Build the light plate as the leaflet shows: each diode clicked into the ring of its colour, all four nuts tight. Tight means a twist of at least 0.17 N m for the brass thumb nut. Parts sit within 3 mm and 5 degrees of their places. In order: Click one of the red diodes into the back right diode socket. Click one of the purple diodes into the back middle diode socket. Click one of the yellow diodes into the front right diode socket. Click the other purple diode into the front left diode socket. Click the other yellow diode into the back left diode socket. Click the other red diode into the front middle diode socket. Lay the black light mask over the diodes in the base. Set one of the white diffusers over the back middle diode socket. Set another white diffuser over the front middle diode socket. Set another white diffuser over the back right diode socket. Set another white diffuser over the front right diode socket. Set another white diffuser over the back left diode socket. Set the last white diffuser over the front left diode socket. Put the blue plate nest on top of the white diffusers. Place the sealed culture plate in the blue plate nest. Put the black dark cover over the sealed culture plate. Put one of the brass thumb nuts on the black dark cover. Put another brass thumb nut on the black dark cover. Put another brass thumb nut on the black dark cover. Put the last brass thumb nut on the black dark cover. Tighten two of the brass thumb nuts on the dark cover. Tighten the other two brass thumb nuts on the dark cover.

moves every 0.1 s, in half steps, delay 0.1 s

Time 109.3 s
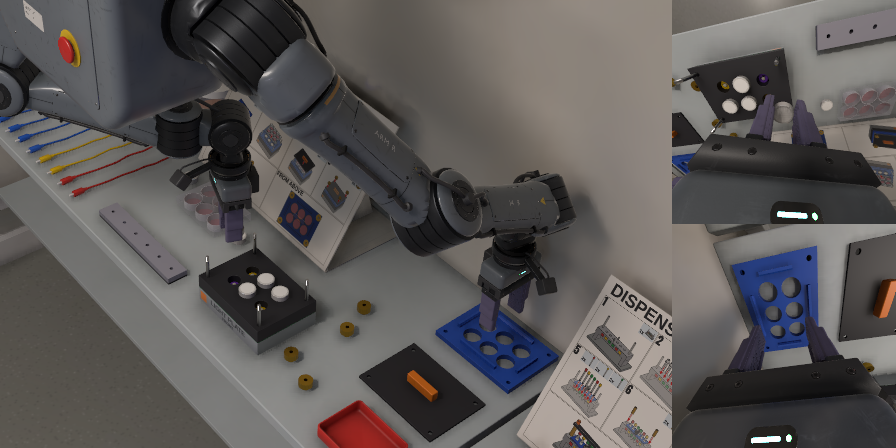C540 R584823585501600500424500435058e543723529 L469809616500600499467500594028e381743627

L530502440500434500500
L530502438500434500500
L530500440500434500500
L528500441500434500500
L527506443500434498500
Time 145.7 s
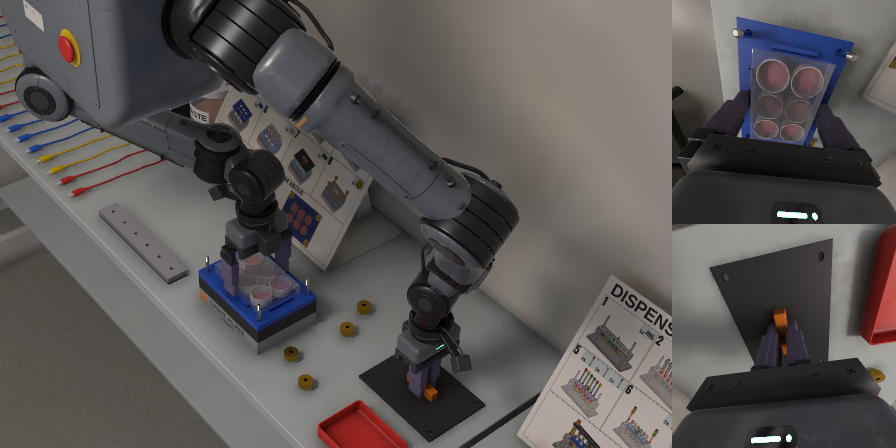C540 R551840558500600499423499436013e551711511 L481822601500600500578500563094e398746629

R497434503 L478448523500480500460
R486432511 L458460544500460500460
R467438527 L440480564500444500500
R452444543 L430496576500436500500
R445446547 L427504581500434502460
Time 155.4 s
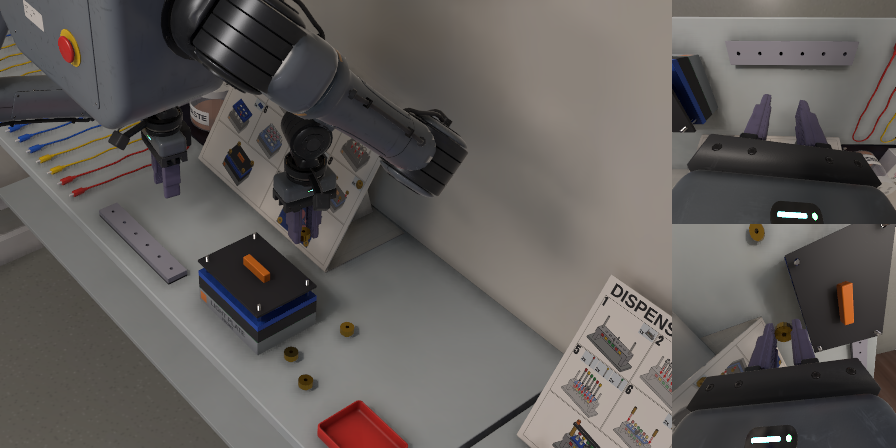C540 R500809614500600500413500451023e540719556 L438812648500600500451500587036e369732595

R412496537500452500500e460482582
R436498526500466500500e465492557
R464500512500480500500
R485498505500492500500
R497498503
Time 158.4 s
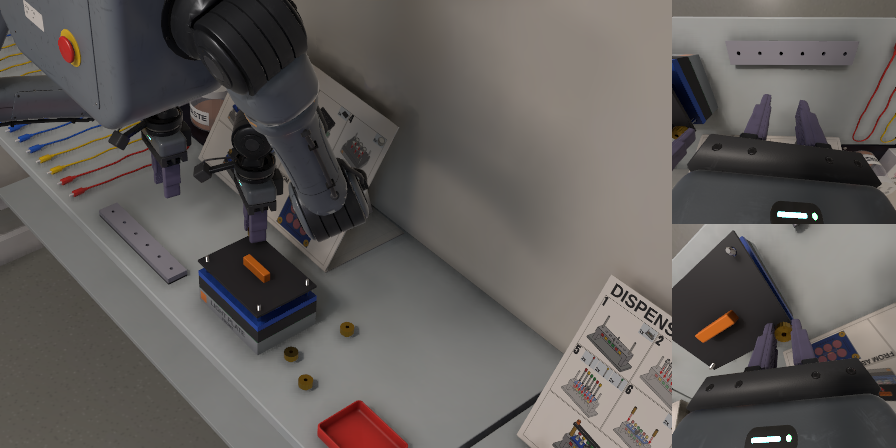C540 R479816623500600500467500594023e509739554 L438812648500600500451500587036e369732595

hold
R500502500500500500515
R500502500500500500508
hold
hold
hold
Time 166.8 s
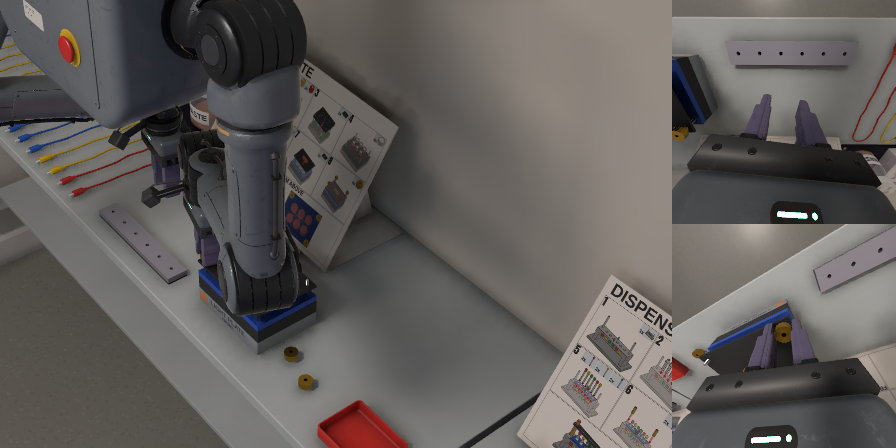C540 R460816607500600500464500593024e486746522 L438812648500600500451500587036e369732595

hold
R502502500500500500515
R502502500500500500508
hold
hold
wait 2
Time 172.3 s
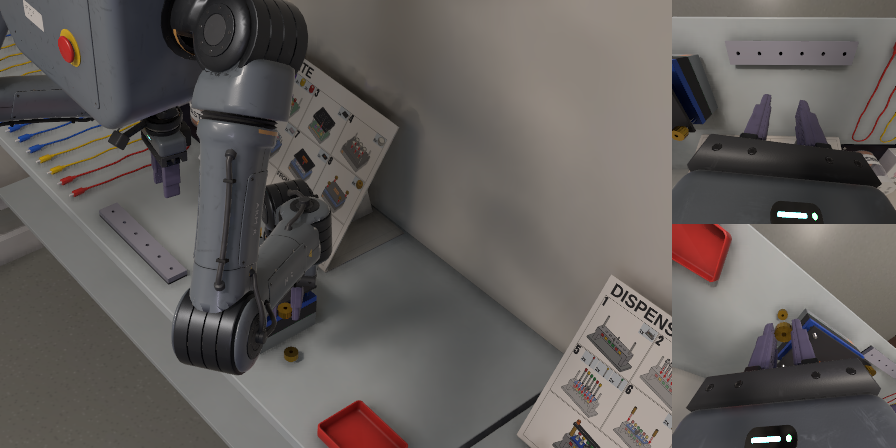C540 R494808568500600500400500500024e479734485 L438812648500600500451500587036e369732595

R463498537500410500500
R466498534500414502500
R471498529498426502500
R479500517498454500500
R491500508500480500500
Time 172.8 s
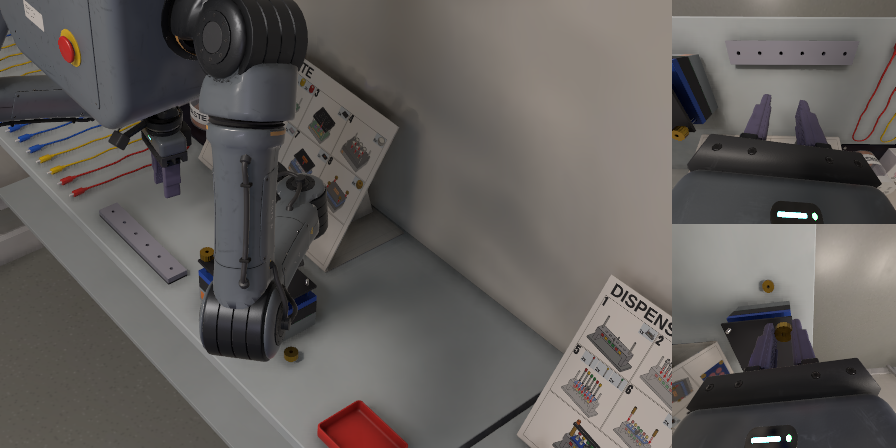C540 R485808577500600500432500427024e483740496 L438812648500600500451500587036e369732595

R500500500500494500500
hold
hold
hold
R498514502
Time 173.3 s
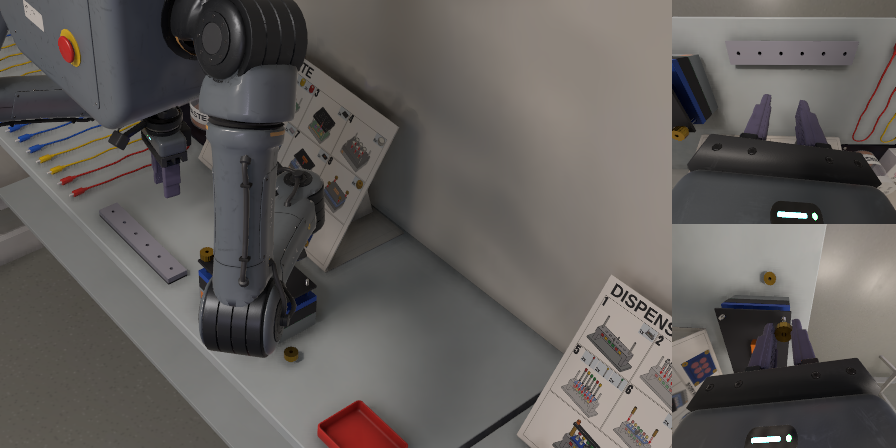C540 R483808579500600500439500420024e483741498 L438812648500600500451500587036e369732595

R498528502e579500508
R502528502e575496506
R502520500e543496501
R496514499e527498500
R500510500e525498501
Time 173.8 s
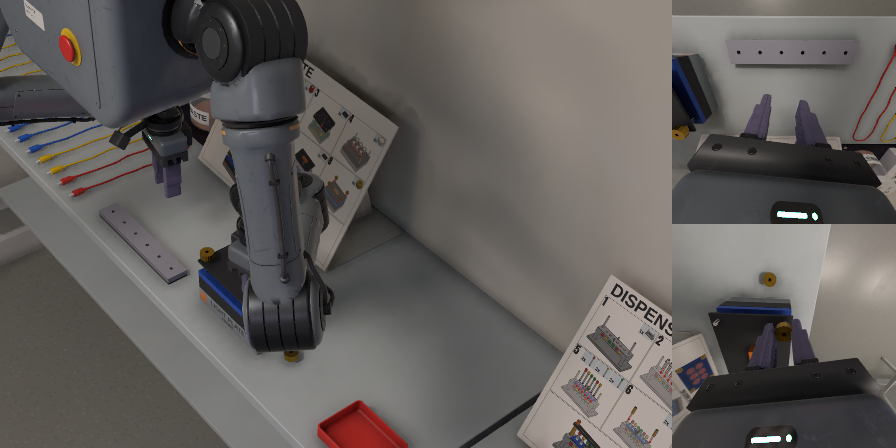C540 R483813579500600500439500421024e497740499 L438812648500600500451500587036e369732595

R502510500e520498500
R500510500500508500500e514498497
R498506500500548500500e487498486
R500502500500590500500
R500502500500608500500
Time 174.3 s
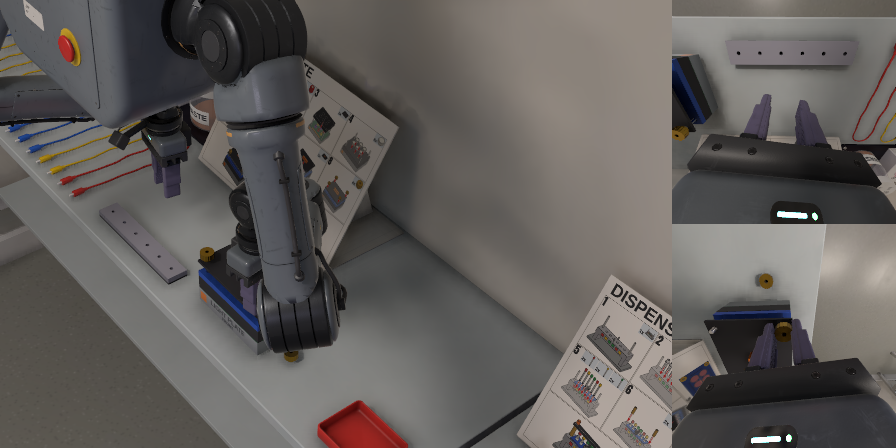C540 R483816579500600500428500431024e499739498 L438812648500600500451500587036e369732595

R500502500500612500500
R500502500500614502500
R500502500500614502500
R500500500500614500500
R500500500500614500500
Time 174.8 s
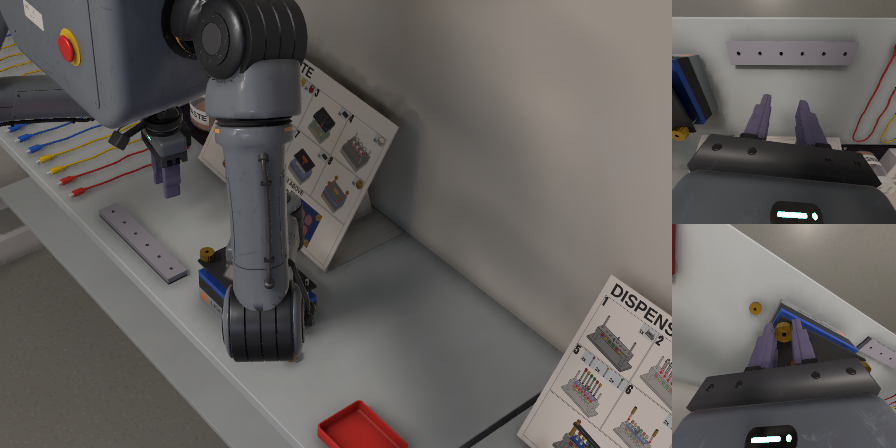C540 R483816579500600500404500529024e489738492 L438812648500600500451501587036e369732595

R500500500500612502500
R500500500500604502500
R500500500500566500500
hold
hold
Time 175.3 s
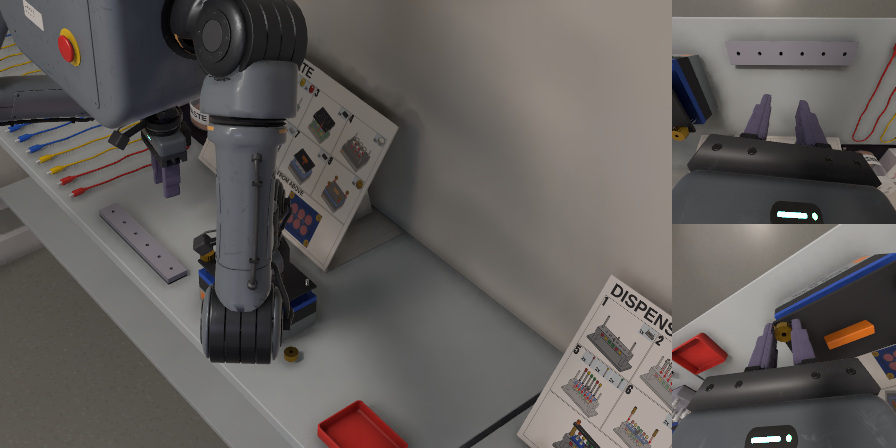C540 R483816579500600500465500594023e484737491 L438812648500600500451500587036e369732595

R500500500500500500500
R500500500500500500514
R500500500500500500508
hold
hold
R500496500
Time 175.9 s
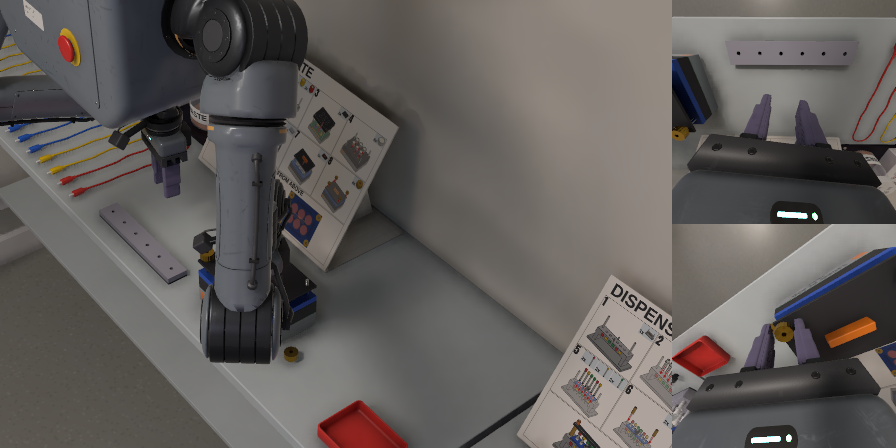C540 R483816579500600500467500594037e483737491 L438812648500600500451500587036e369732595

R502478500
R505460497500504500508
R511464496500522500500
R517480494500544500500
R521492493500558500500
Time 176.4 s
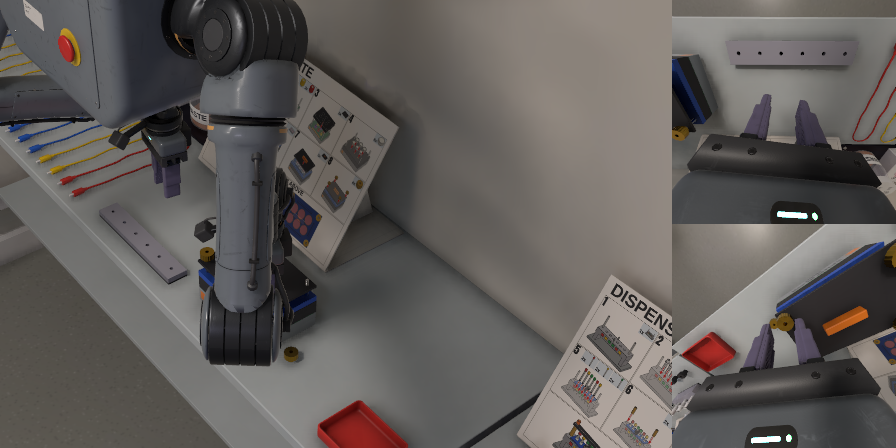C540 R485809578500600500474500596031e483737489 L438812648500600500451501587036e369732595

R525498491500564500500
R527500490500568500500
R525502491500568500500
R525508493500568500500
R523514493500566500500
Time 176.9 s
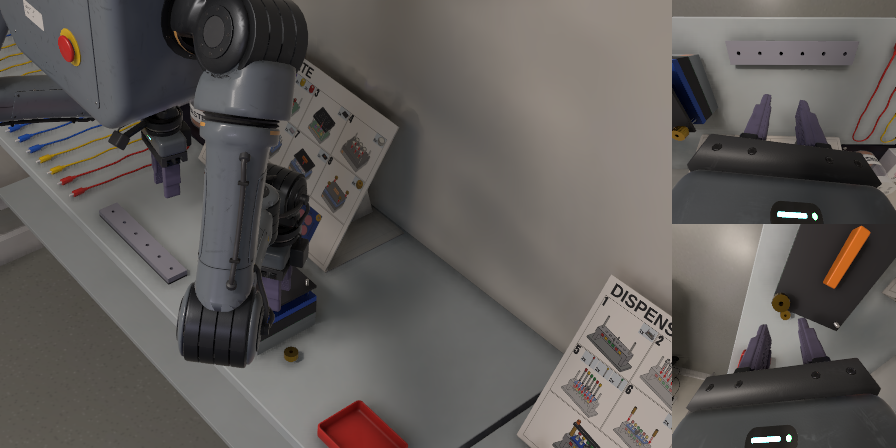C540 R491809576500600500534500594039e477736489 L438812648500600500451500587036e369732595

R519522494500554498500
R517536492498540498500e471504516
R515564495500522500500e453506530
R508590498500506500500e450508541
R502588500
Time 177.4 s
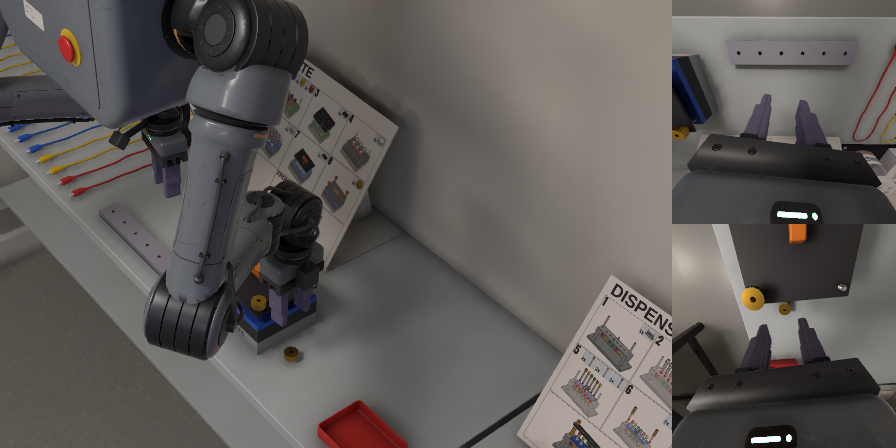C540 R497818574500600500571500570039e466737495 L438812648500600500451500587036e369732595

R500568500
R500536498
R500510500
hold
hold
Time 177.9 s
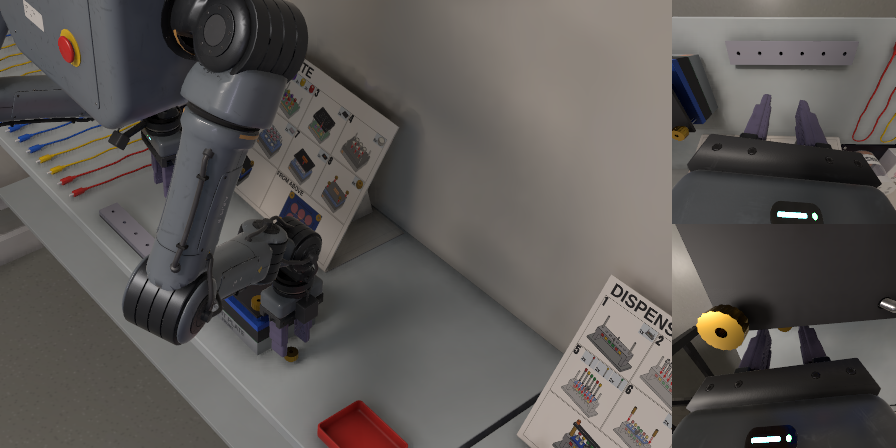C540 R497833574500600500571500570039e460739502 L438812648500600500451500587036e369732595

R500476500
R500454498
R502450498
R500458500
R498476500
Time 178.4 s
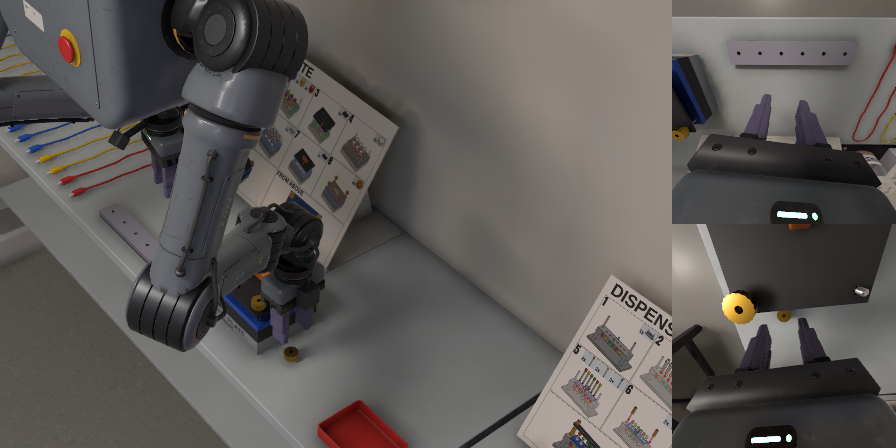C540 R497824574500600500571500570039e462738498 L438812648500600500451501587036e369732595

R500492500
hold
hold
R500526500
R500550500
R500560502
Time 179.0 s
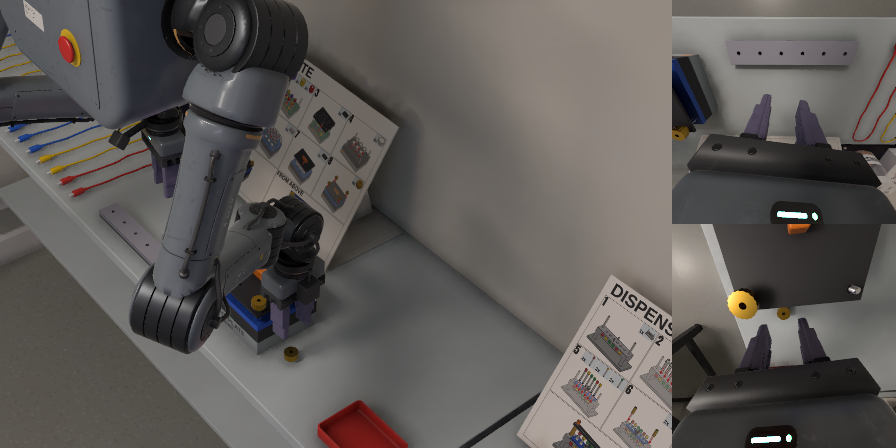C540 R497824574500600500571500570039e462738498 L438812648500600500451501587036e369732595

R500560500
R500552500e502506520
R500540500500500498460e507506515
R502522500e502504508
Re498500502
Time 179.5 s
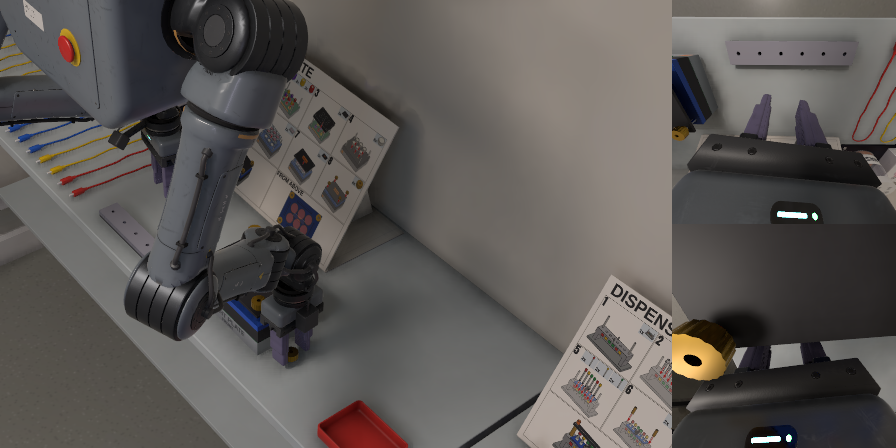C540 R497839574500600500571500570039e461739505 L438812648500600500451500587036e369732595

hold
hold
hold
hold
hold
R500466500
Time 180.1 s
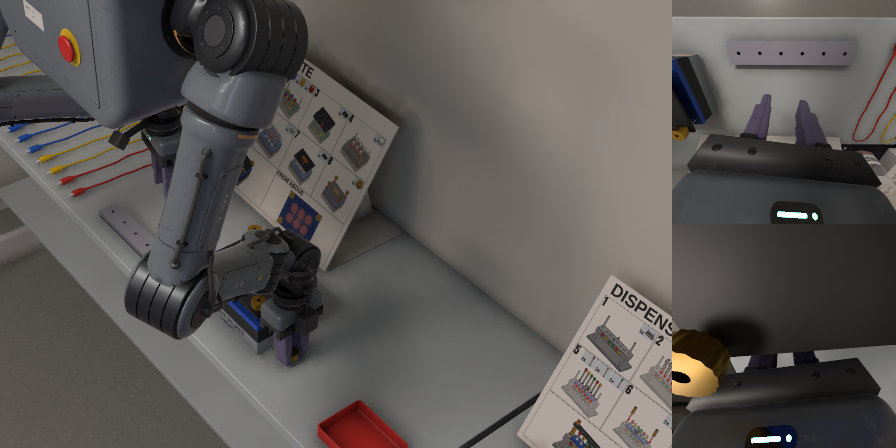C540 R497840574501600500571500570024e461740505 L438812648500600500451500587036e369732595

R500430500
R502402498
R502392502
R502408510500498502500
R504434518500490502500
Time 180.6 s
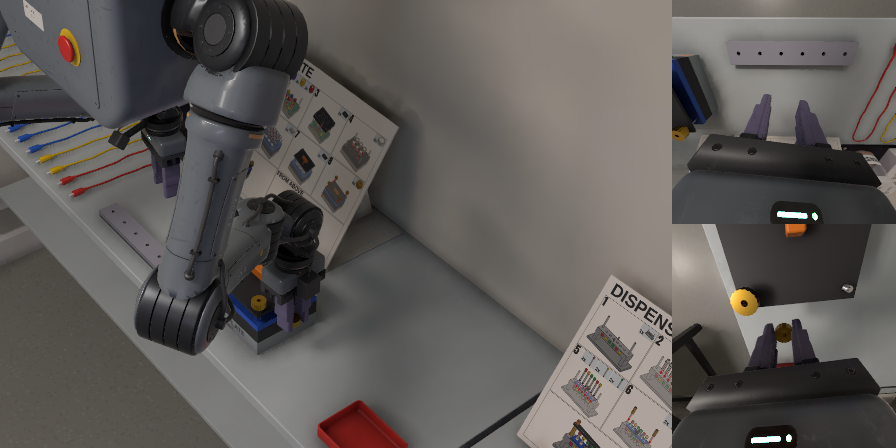C540 R497818574501600500571499570024e465737496 L438812648500600500451501587036e369732595

R504460520498456500500
R505480513498422500500
R504490511500408500500
R501492514500406502500
R505492515500406500500
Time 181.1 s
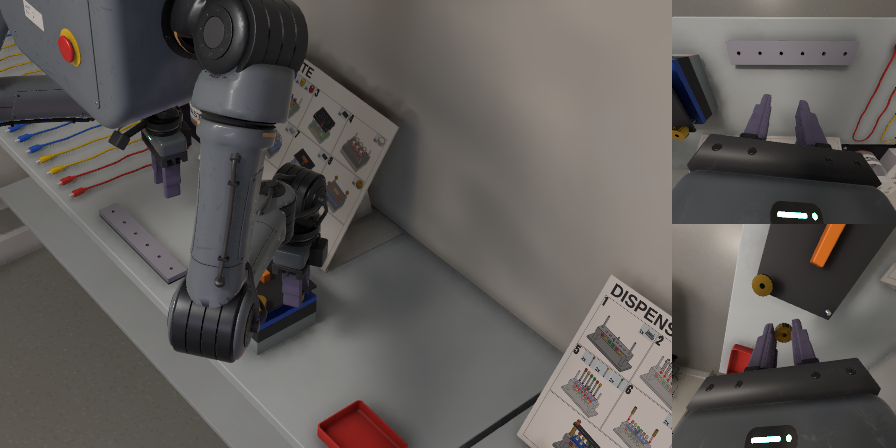C540 R498810579500600500519500598024e474738493 L438812648500600500451500587036e369732595

R506492517500406500500
R506496517500406502500
R504498518500408502500
R502498518500408500500
R506498519500406500500
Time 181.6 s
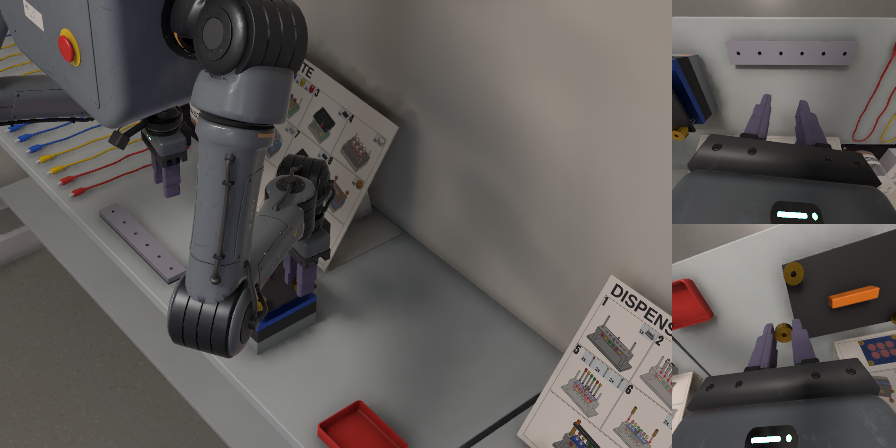C540 R499808583500600500435500576024e474740497 L438812648500600500451500587036e369732595

R507498521500406500500
R505498522500406500500
R506498519500406500500
R507498521500406502500
R507498521500406500500
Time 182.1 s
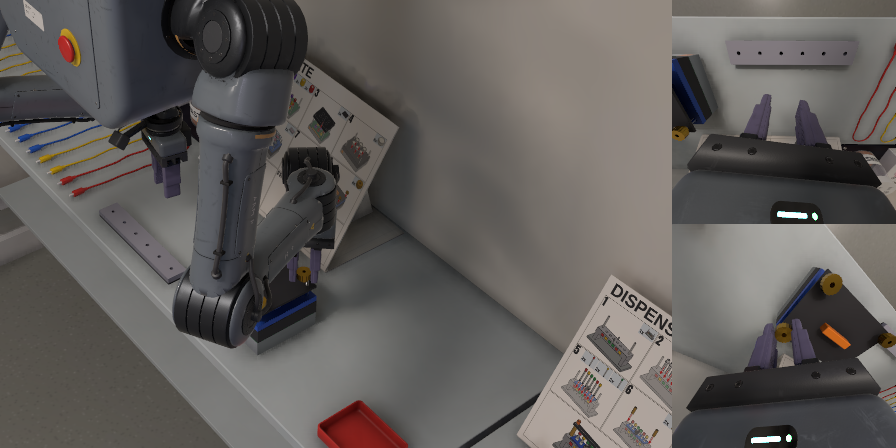C540 R501808588500600500400500505024e475742504 L438812648500600500451500587036e369732595

R507498521500408500500e505512542
R506498519500410500500e503510544
R504500518500418500500e502508538
R503500512500448500500
R501500504500478500500
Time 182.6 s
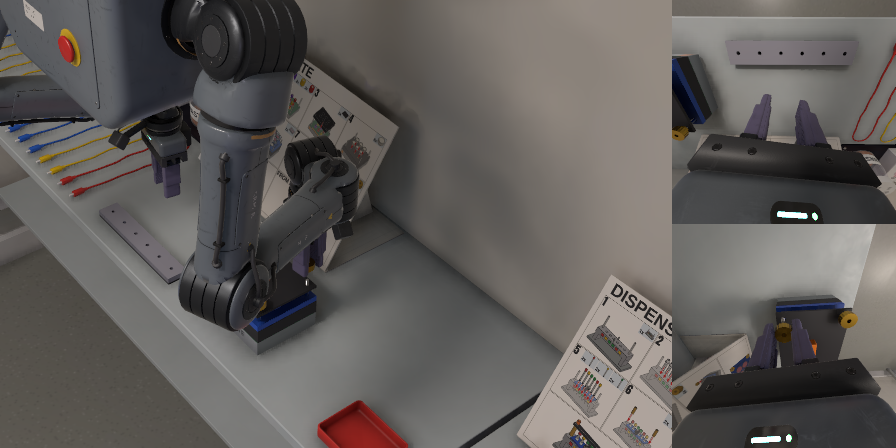C540 R503808594500600500435500424024e476745515 L438812648500600500451500587036e369732595

R500498502500494500500
hold
R500500500500500500500
hold
hold
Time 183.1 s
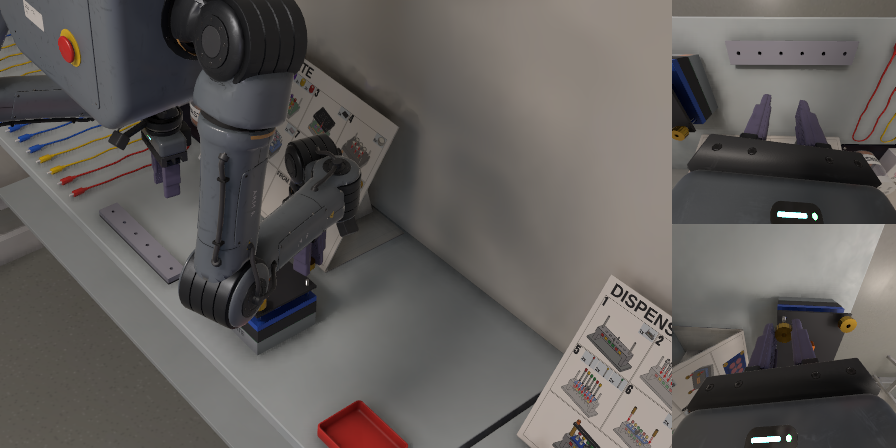C540 R503808594500600500440500420024e476745516 L438812648500600500451500587036e369732595

hold
R500514502
R500528502
R502528500
R500518498
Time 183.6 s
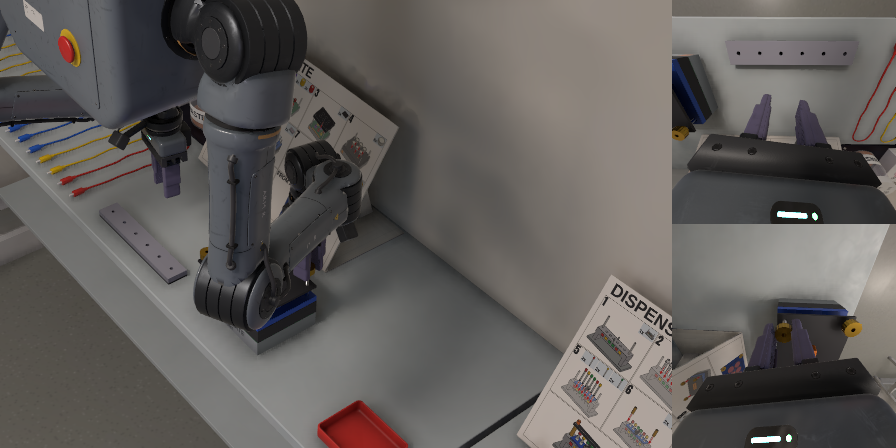C540 R503811595500600500439500420024e481745515 L438812648500600500451500587036e369732595

R498512498
R500512500
R500512500
R500510500500508500500
R500506500500548500500
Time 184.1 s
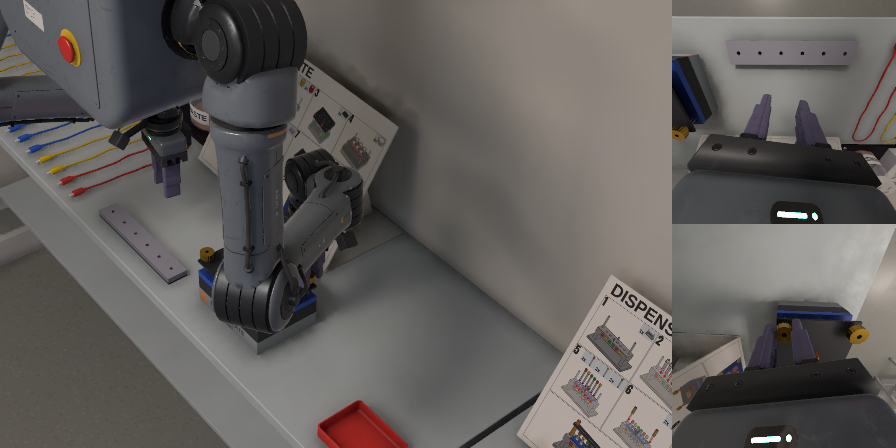C540 R503815594500600500439500421024e486745513 L438812648500600500451500587036e369732595

R500502500500590500500
R500500500500608500500
R500500500500612500500
R500500500500614500500
R500500500500612500500
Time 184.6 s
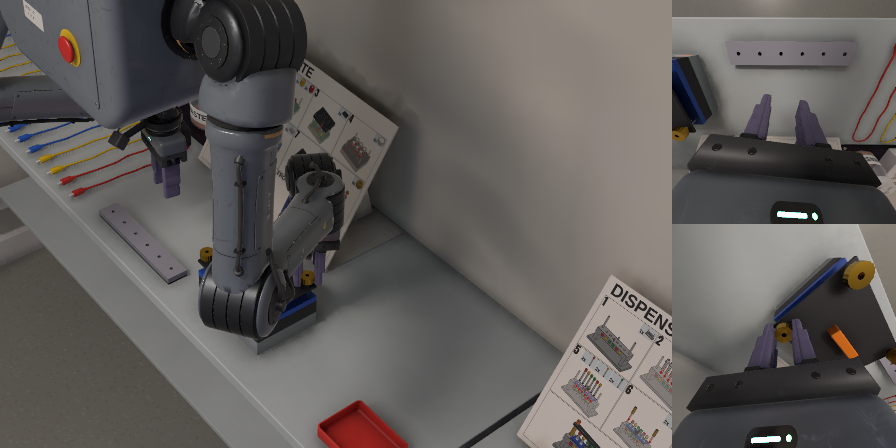C540 R502816594500600500400500497024e482744510 L438812648500600500451500587036e369732595

R500500500500612500500
R500500500500612500500
R500500500500612500500
R500500500500604500500
R500500500500564500500
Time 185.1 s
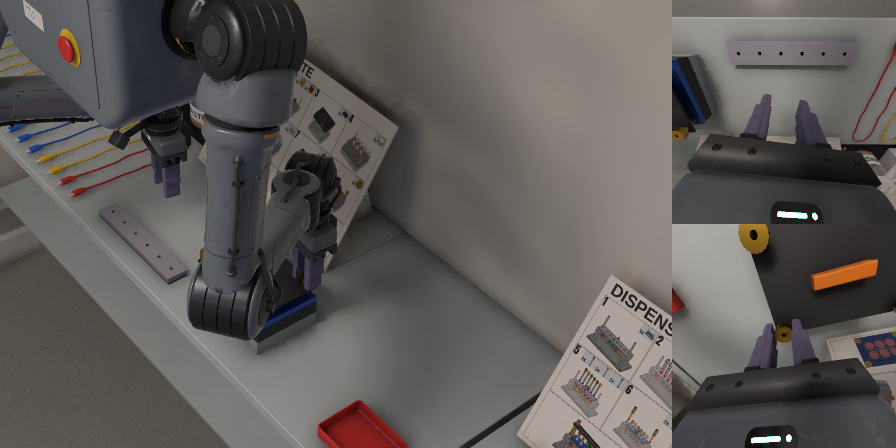C540 R502816595500600500450500586024e479744509 L438812648500600500451500587036e369732595

hold
R500500500500502500500
hold
R500500500500500500515
R500500500500500500508
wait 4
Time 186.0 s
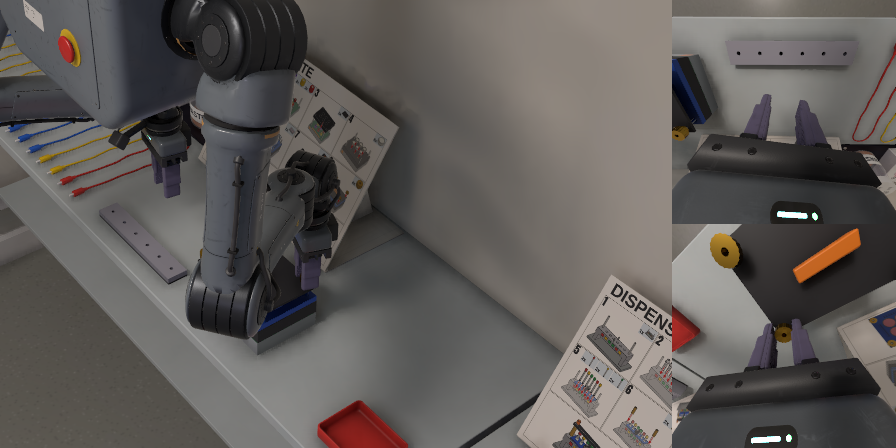C540 R502816595500600500467500594024e478744509 L438812648500600500451500587036e369732595

hold
hold
R500500500500492500504 L501500496500494500500
R500500500500452500500 L513500477500468500500
R500500500500410500500 L525498454500440500500
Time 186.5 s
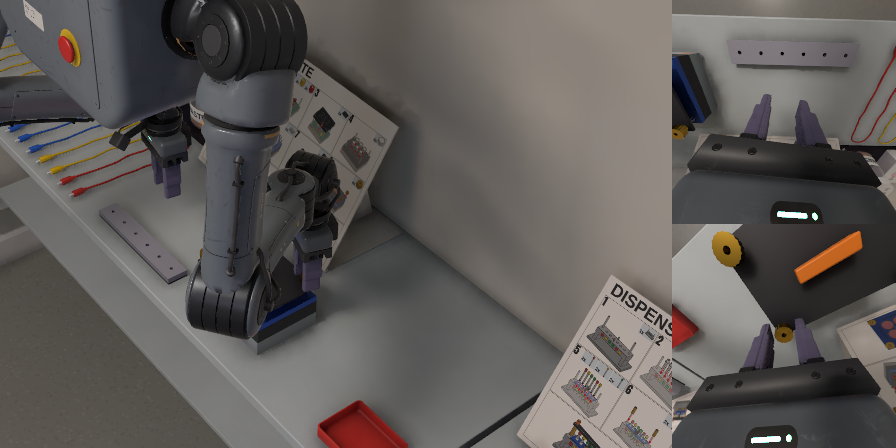C540 R502816595500600500460500592032e478744509 L438812647500600500446500584036e369732595

R500500500500390500500 L531498442500422500500
R500500500500388500500 L532498438500416500500
R502500500500388500500 L532498438500414500500
R502500500500388500500 L531498436498412500500
R502500500500388500500 L534498438498414500500
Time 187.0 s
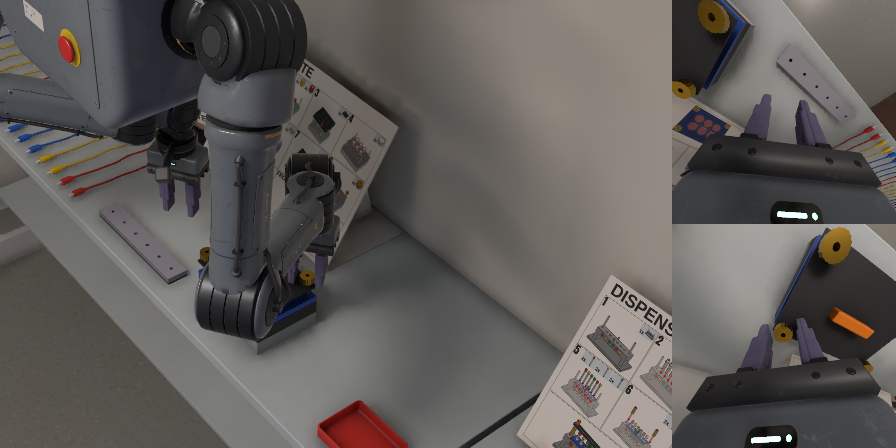C540 R502816595500600500401500511036e481744509 L447811631500600500403500524036e364734608

R502500500500388500500 L534498438500414502500
R500500502498390500500 L532498438500414502500
R500500502498388502500 L532498438500412500500
R500500500500388502500e532502524 L532500438498414500500e556520521
R500500500500388500500 L529506445498420500500e544514515
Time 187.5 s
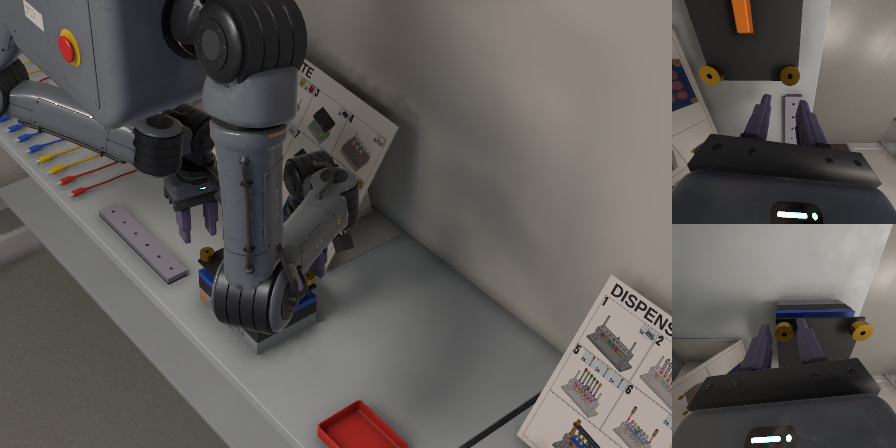C540 R502816595500600500443500418036e486745513 L456811614500600500417500444036e376741620

R500500502500388500500 L521520465500446500500e520504469
R498502498498390500500e547496519 L510530479500476500500e499494431
R499502496498390500500e531496512 L500522490
R500500500500396502500e507500505 L498508498
R500500502500436502500
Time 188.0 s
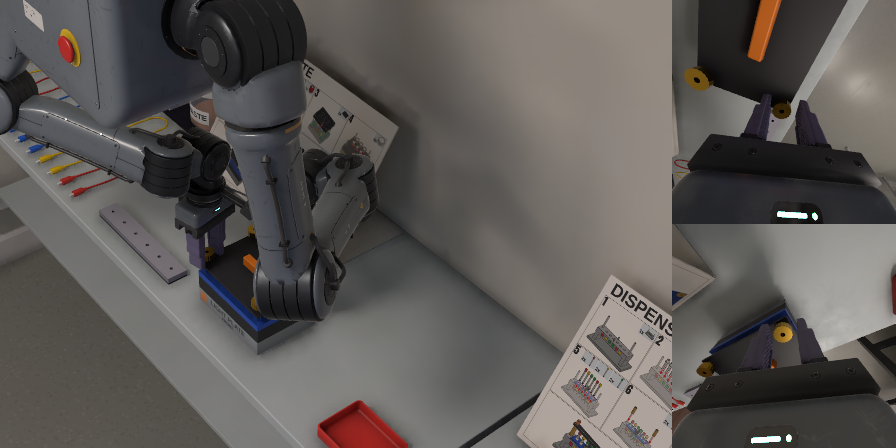C540 R503816594500600500544500410036e499744517 L460816607500600500440500420036e381742613

R498502500500478500500
Re496500499
hold
hold
R500498500500502500484 L502500502500500500484
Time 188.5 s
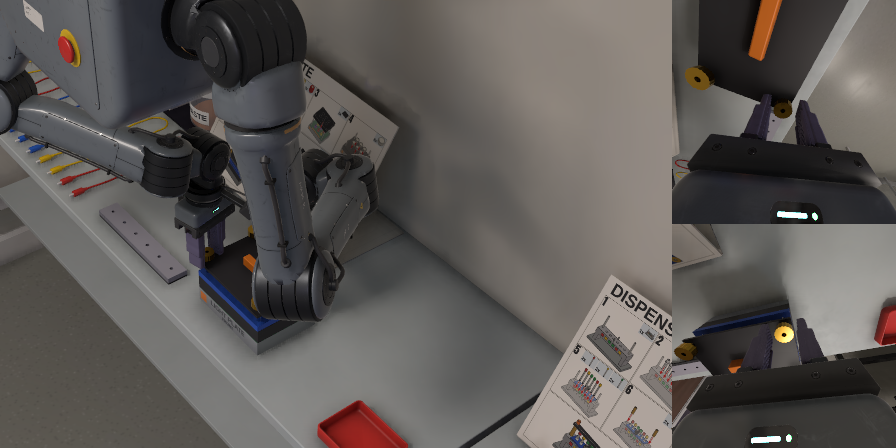C540 R502816595500600500561500420036e499745517 L460816607500600500440500420036e381742613

hold
hold
hold
hold
R500500502500508500500 L500500500500508500500
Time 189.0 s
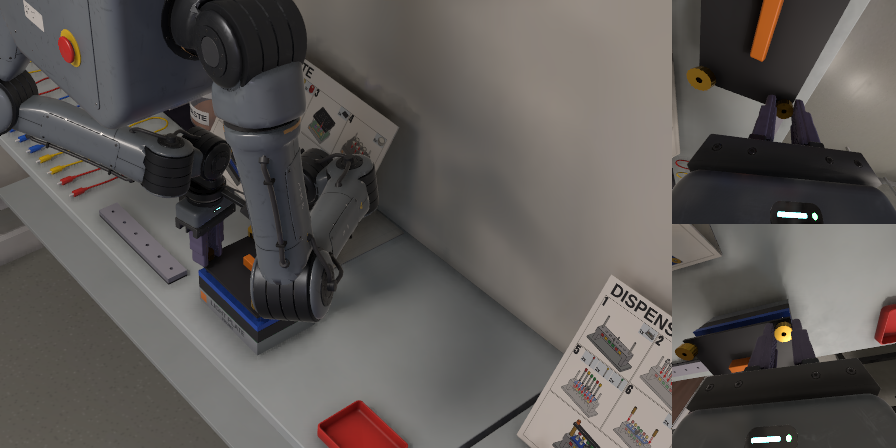C540 R502816595500600500560500420024e498745517 L460816607500600500440500420024e381742613

R500500502500548500495 L500500500500548500494
R500500502500590500500 L500500500500590500500
R500500502500610500500 L500500500500610500500
R500500500500612500500 L500500500498614500500
R500500500500612500500 L500500502500612500500
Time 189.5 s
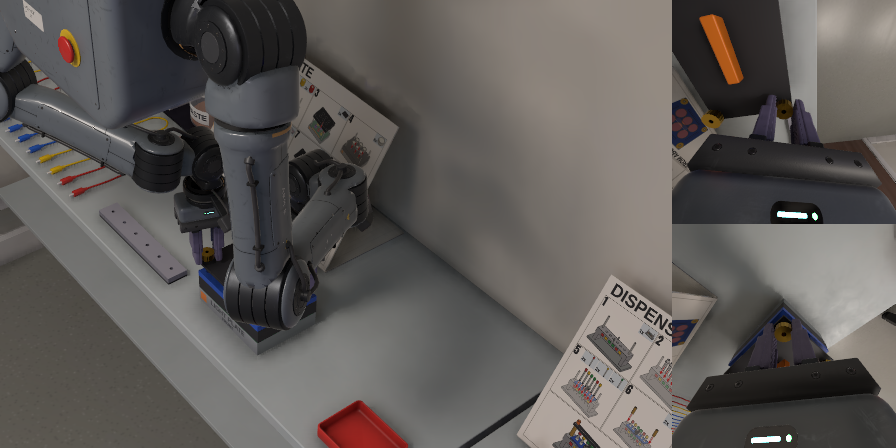C540 R502816595500600500497500400024e490745515 L460816607500600500403500476024e379742621

R500500500500614500500 L500500502500612500500
R500500500500614500500 L500500502500612500500
R500500500500612500500 L502500502500612500500
R500500500500612500500 L502500502500612500500
R500500500500612500500 L502500502500614498500
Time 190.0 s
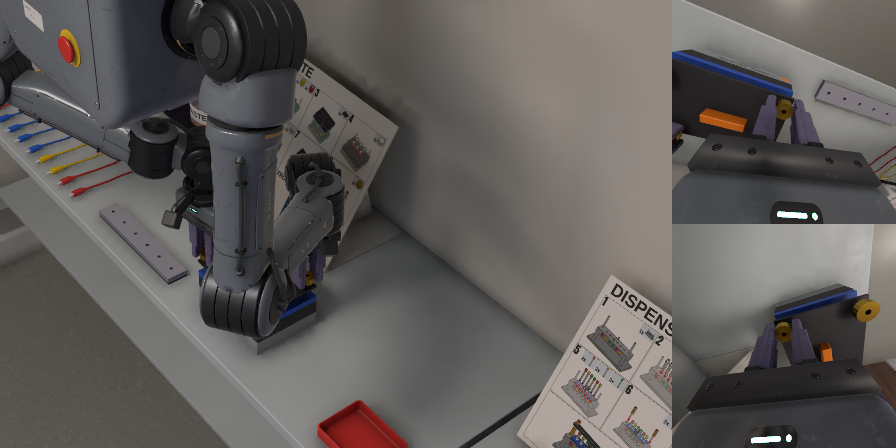C540 R502816595500600499411500455024e483744510 L460816607499600500432500574024e376741629

R500500500502612500500 L502498502500612498500
R500500500502614500500 L504498501500612500500
R500500500500612500500 L504498499500612500500
R498500500500612500500 L504498499500612498500
R498500500500612500500 L504498499500612498500
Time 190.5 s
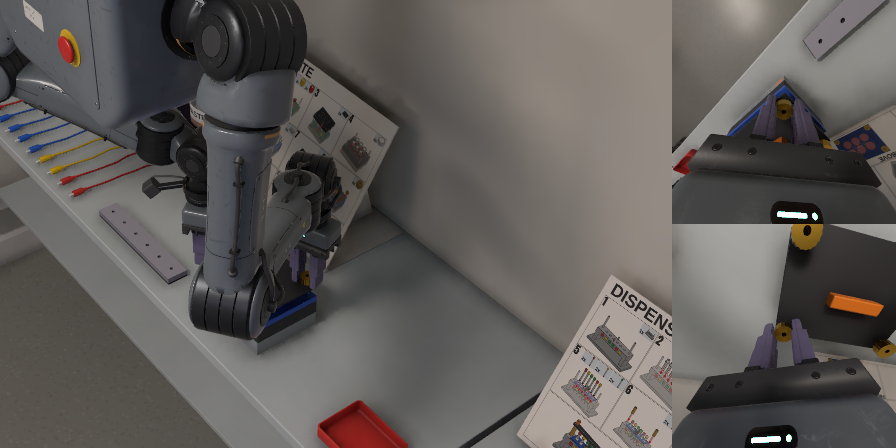C540 R503816595500600500412500548024e479744509 L460816607499600500523500597024e376741633

R498500500500612500500 L504498499500612498500
R498500500500612500500 L503498497498612498500
R498500500502612500500 L503498497498612500500
R498500500502610500500 L503498497500612500500
R498500500500610502500 L502498498500612498500
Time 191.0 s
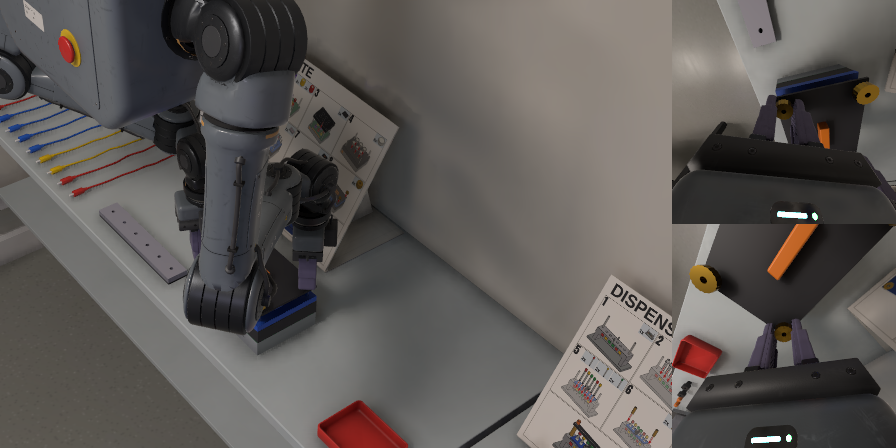C540 R503816595501600500512500599024e477744511 L460816607499600500599501516024e380742637

R498500500500612502500 L502498498498612498500
R498500500500612500500 L502498498498612500500e547502537
R498500500500612500500 L502498498500610500500
R498500500500606500515 L500498498500604500514
R498500500500564500508 L500498498500564500508
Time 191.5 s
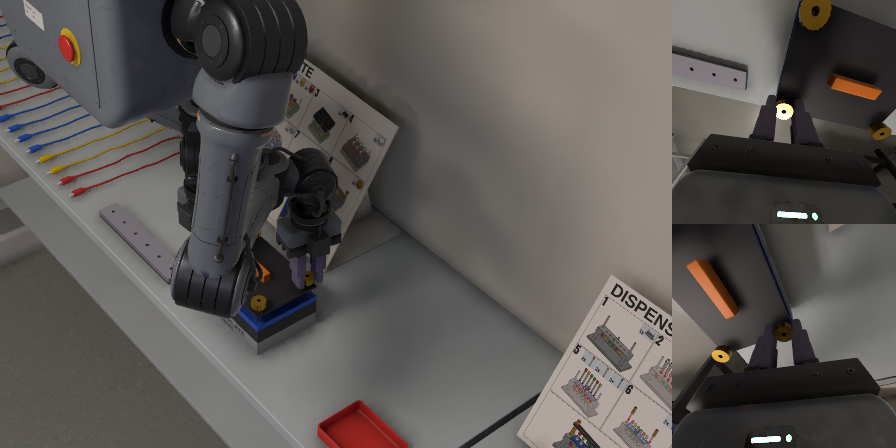C540 R502816595500600500588500547024e472745519 L460816607499600500569500428024e391742646

R498500500500514500500 L500498498500514498500
R498500502502456500500 L500498498500454498500
R500498502502410500500 L500498498500408500500
R502500498500390500500 L499500496500390500500
R502500500500388500500 L500500500500388500500
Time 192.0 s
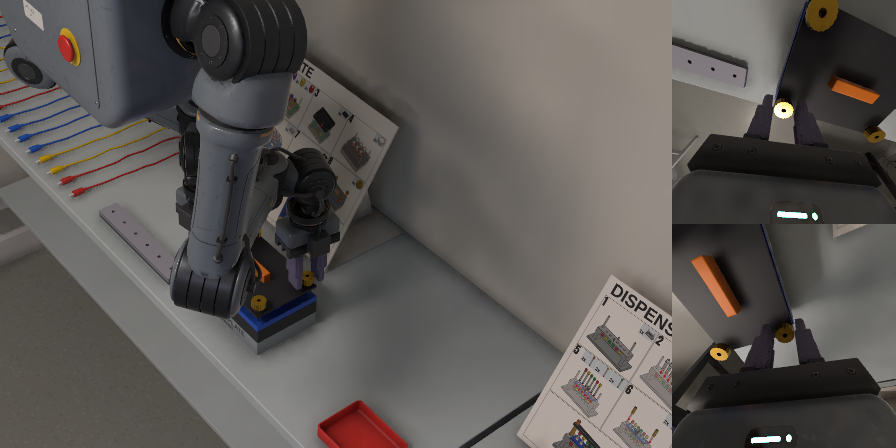C540 R502816595500600500579500561032e472745519 L460816607500600500581500441032e391742646

R498500502500388502500 L501500504500388500500
R498500500500388502500 L500500500502388500500
R502498500500388500500 L500500500502388500500
R502498500500388500500 L500498502500388500500
R500500500500388502500 L500500500500388500500
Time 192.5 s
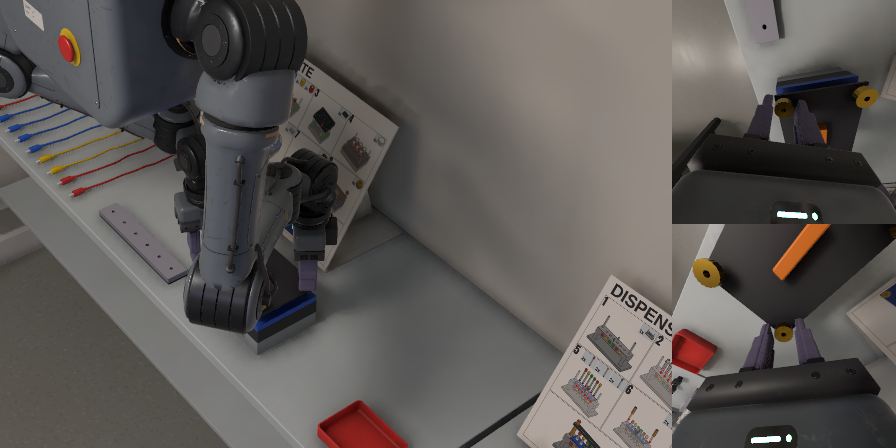C540 R503816595500600499483501599032e477744512 L460816607500600500590501543032e380741637

R498500500500390502500 L500500500502390500500
R500500500502390500500 L500500502502390500500
R500500500502390500500 L500500500502390500500
R500500498500388500500 L502500498502390500500
R500500500500388500500 L500498500500388500500
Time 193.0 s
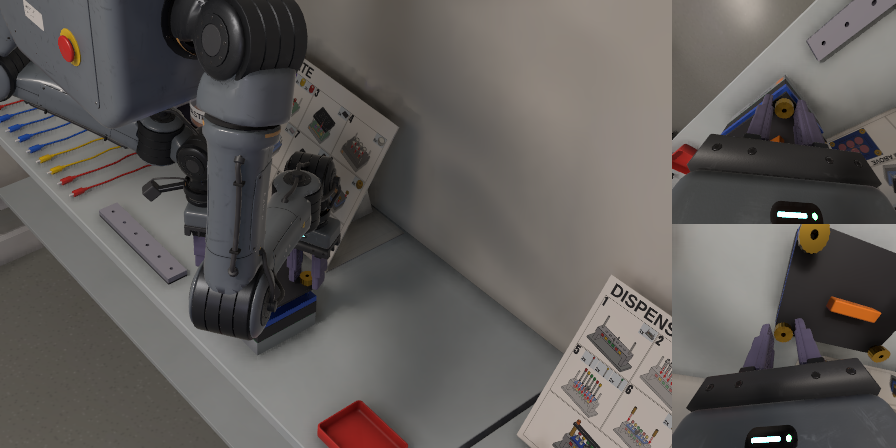C540 R502816595500600500405500532032e479744509 L460816607499600500505500600032e376740633

R500500500498388500500 L500500502500388498500
R500500500498390500500 L500500500502388500500
R502500502500390502500 L500500502502390500500
R500500500500388502500 L502500502500390500500
R498500500500388500500 L498500498500388500500
